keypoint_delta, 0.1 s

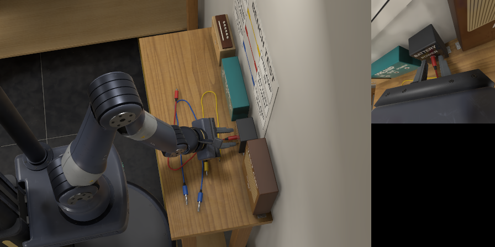R 95 1479 617, 72 63 30, 16 27 -95, 30. Camera 1538, -2 91 41, 100 2 0

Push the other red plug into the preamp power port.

R485481500498499502500498502
